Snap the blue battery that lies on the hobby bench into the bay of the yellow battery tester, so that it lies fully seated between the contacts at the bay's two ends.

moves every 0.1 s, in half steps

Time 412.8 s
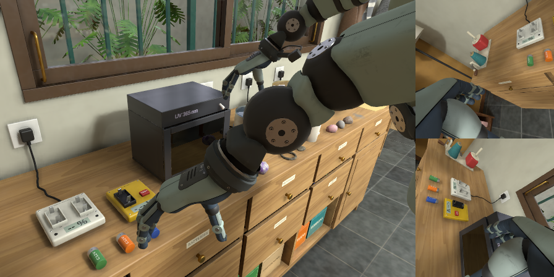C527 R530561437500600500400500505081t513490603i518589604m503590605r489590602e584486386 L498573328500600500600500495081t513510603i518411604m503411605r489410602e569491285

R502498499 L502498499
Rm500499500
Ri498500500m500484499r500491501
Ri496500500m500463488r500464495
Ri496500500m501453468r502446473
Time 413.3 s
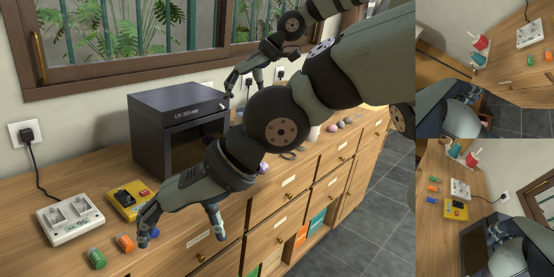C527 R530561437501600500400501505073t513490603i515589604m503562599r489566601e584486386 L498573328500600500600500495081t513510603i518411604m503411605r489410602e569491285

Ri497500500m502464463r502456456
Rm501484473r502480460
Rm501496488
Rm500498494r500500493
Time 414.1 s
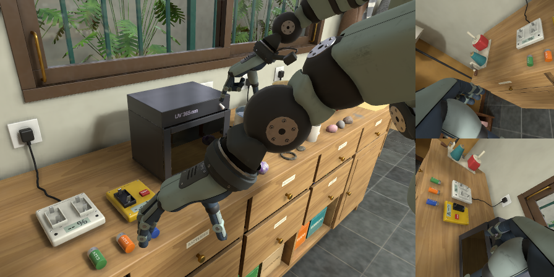C527 R525562433499600503400499501053t513494604i513583605m505537563r491534555e582487384 L498573328500600500600500495081t513510603i518411604m503411605r489410602e569491285

R429522443515482505500t500511500i500490500
R423532439517478506500t500511500i500490500e476522475
R425540438518474508500t500511500i500490500e486512490
R430544441521472509500t500506500i500494500e485510501
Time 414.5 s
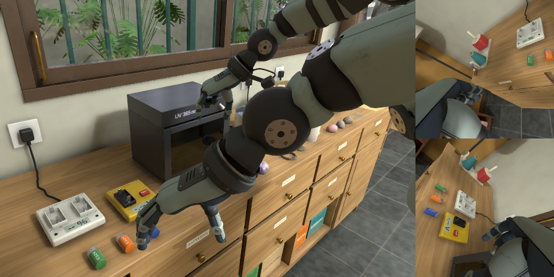C527 R507570420493599515402496482034t513507605i513571605m505537563r491534555e577491379 L498573328500600500600500495081t513510603i518411604m503411605r489410602e569491285

R432550445521472509500t500505500i500495500e478514509
R434556446521472509500t500503500e469518514
R437562447521472509500t500499500i500499500e462524519
R440570450523472509500t500509499i500489499m500500499r500500499e456532525
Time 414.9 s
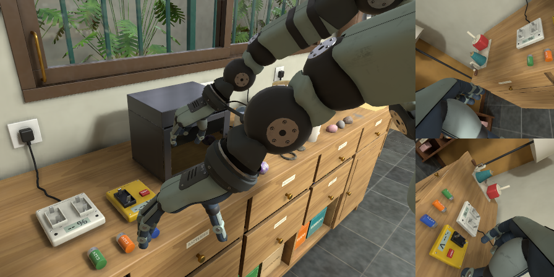C527 R493582410484595527407494463029t513510605i513568605m505537563r491534555e571495381 L498573328500600500600500495081t513510603i518411604m503411605r489410602e569491285

R444574455523472509500t500501500i500499500m501500500r500500501e449542524
R450578459521472509500t500507500i500494500m500500499r501500500e446550521
R455582461519474510500t500498500i500505500m500500501r500500501e443562513
R459588466518476508500
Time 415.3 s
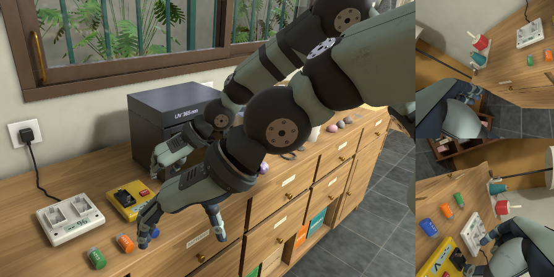C527 R480602400470588538419497442023t513514604i513564605m505537562r492534556e560505386 L498573328500600500600500495081t513510603i518411604m503411605r489410602e569491285

R464592467517478506500e448578503
R470590471513482506500e453578511
R478584481508490503500e462576506
R484572487503494503500m500500499
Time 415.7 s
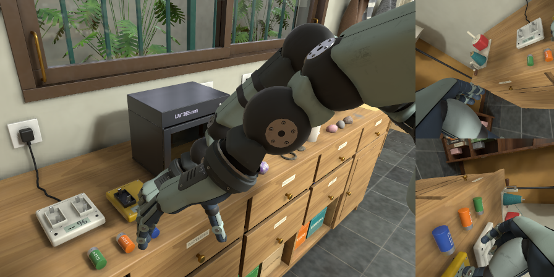C527 R472622395463583542426501433027t513512604i513567605m505537563r491534556e550522386 L498573328500600500600500495081t513510603i518411604m503411605r489410602e569491285

R492554490
R498530494
R501510497
L502498499
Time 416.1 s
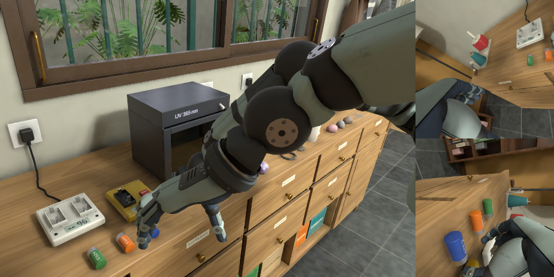C527 R471628394462583541426500432027t513512604i513567605m505537562r491534556e547529386 L498573328500600500600500495081t513510603i518411604m503411605r489410602e569491285

hold
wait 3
R503496501
hold
hold
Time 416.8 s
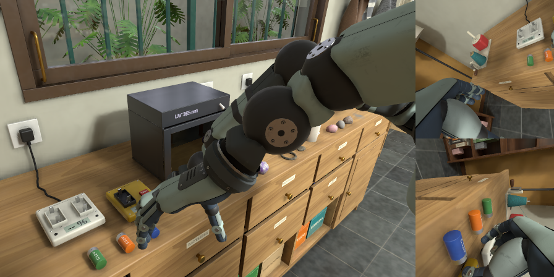C527 R471627394462583541426500432027t513512604i513567605m505537562r491534556e547529386 L498573328500600500600500495081t513510603i518411604m503411605r489410602e569491285

R504500499
R504510500500502500500
R505522502t500509499i500491499r500500499
R503528503500502500500t500501500i500499500
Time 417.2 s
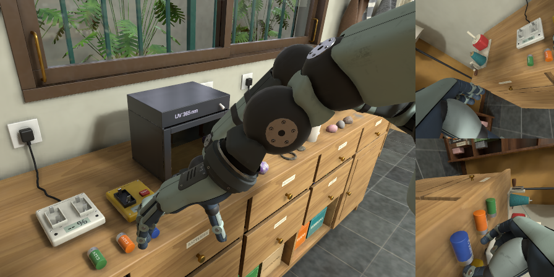C527 R472630395463583542426500433025t513514604i513565605m505537562r491534556e547531386 L498573328500600500600500495081t513510603i518411604m503411605r489410602e569491285

R501528502t500505500i500496500
R502522499t500497501i500502501
R504514499r500500501
R504506499
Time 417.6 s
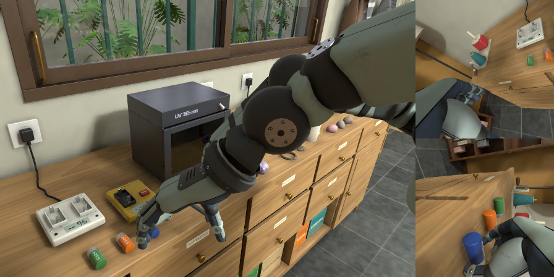C527 R472635395463583542425500434023t513515605i513564605m505537562r491534555e546535387 L498573328500600500600500495081t513510603i518411604m503411605r489410602e569491285

Rt500499500
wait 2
Rt500502500i500498500
Rt500505500i500495500
Rt500505500
Rt500505500i500495500
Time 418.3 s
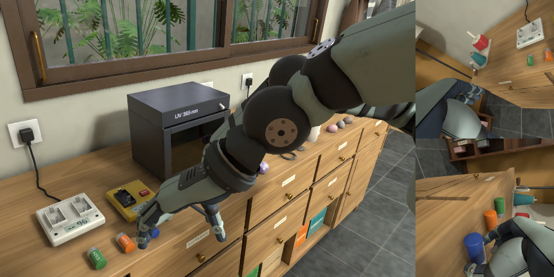C527 R472635395463583542425500434018t513518605i513561605m505537562r491534556e546535387 L498573328500600500600500495081t513510603i518411604m503411605r489410602e569491285

Rt500505500i500495500
Rt500505500i500495500
Rt500505500i500495500
Rt500505499i500495499
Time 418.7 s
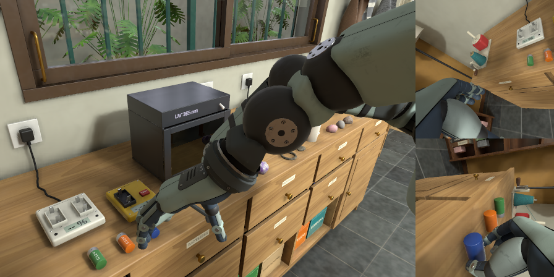C527 R472635395463583542425500434012t513522605i513557606m505537562r491534556e546535387 L498573328500600500600500495081t513510603i518411604m503411605r489410602e569491285

Rt501516495i502484495m500500498r500500498
Rt503527489i505474488m500500497
R501496502t503530487i505471486r500500497
R501482502t503530487i506470486m500500497
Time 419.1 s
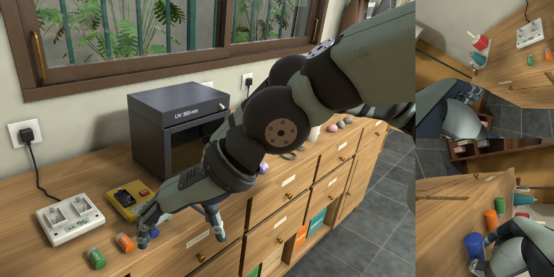C527 R472635395463583542425500434010t513523604i513555605m505537559r491534553e546535387 L498573328500600500600500495081t513510603i518411604m503411605r489410602e569491285

R499464503r500500498
R495448508501500502500m500500497r500500498
R487434516r500500498
R473432530503500503500
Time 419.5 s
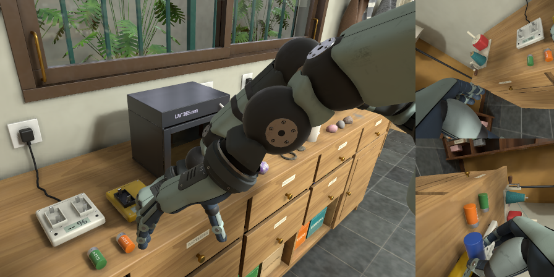C527 R469623398462582542425500434009t513524604i513555605m505537556r491534551e548528387 L498573328500600500600500495081t513510603i518411604m503411605r489410602e569491285

R457436544506500504500m500500498r500500498
R447450557506502504500
R442468562504502505500
R445490559503500503500m500501498r500501498
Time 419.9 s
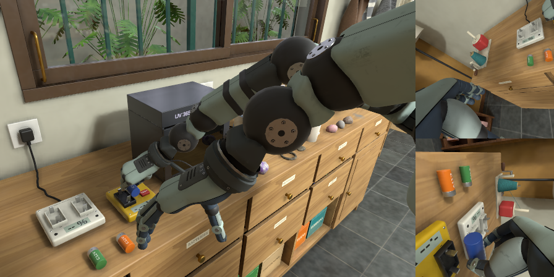C527 R457614411460579546425500434009t513524604i513555605m505537554r491534549e547528394 L498573328500600500600500495081t513510603i518411604m503411605r489410602e569491285

R453504550503500503500
R467516536
R482520520
R495512508r500501499
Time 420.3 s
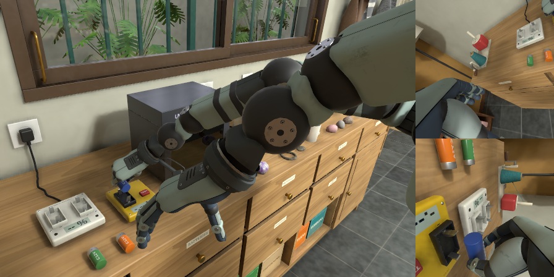C527 R450618418460579547425501434010t513524604i513555605m505538553r491535548e545540401 L498573328500600500600500495081t513510603i518411604m503411605r489410602e569491285

hold
hold
hold
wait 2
R503498497
